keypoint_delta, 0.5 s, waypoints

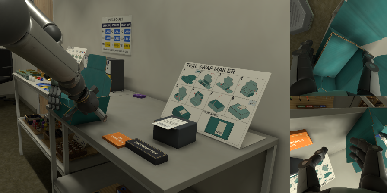R -176 285 919, 17 63 76, -78 -38 49, 60, tips 0 -40 145, 23 38 146, 0 38 146, -23 38 146. L -369 301 1166, 10 98 18, 44 -21 87, 126, tips 0 74 145, 23 -74 147, 0 -74 147, -23 -73 147. Base. Camera 367, 1 22 97, 100 -4 0

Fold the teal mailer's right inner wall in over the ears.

R480463556501501501494494503i500500500m500500500r500500500 L501512507486516476494491490t500471506i500500500m500500500r500504502 B500500500
